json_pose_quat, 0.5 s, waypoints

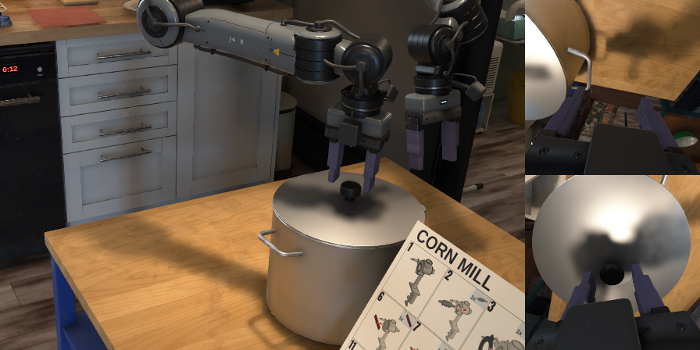R 474 -101 255, 0 0 -100, -96 -29 0, 52. L 504 102 245, 23 -4 -97, 20 98 0, 75. Base. Camera 1124 -1005 805, -61 65 -45, 70 71 6
{"right": {"position": [0.474, -0.101, 0.255], "rotation": [0.001, -0.804, 0.594, 0.000], "gripper": 0.052}, "left": {"position": [0.504, 0.102, 0.245], "rotation": [0.116, 0.101, 0.988, -0.011], "gripper": 0.075}, "base": [0.000, 0.000, 0.000]}

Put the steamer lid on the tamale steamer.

{"right": {"position": [0.420, -0.124, 0.285], "rotation": [0.001, -0.804, 0.595, 0.001], "gripper": 0.075}}
